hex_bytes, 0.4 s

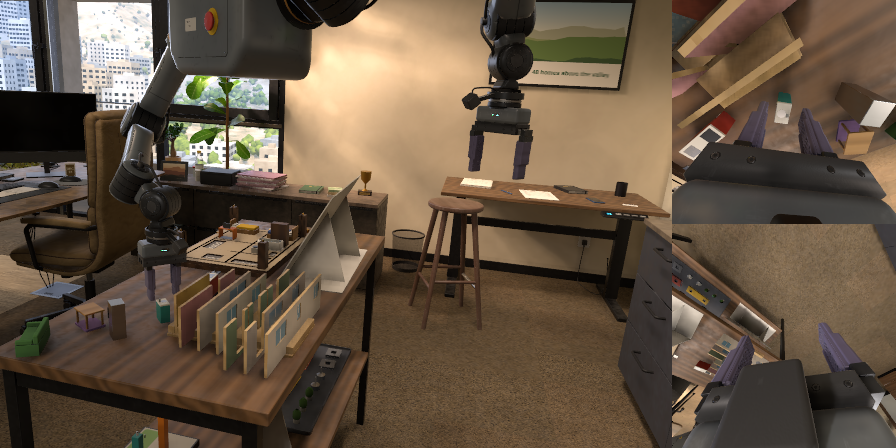R 331 142 1051, 0 100 0, 63 0 -78, 94. L -370 471 1117, 0 100 0, -84 0 -54, 44. Base. Camera 544, 1 25 97, 100 -5 0

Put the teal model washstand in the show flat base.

8008008008008008000007977FF9C77FE7FB7DE87D800800800
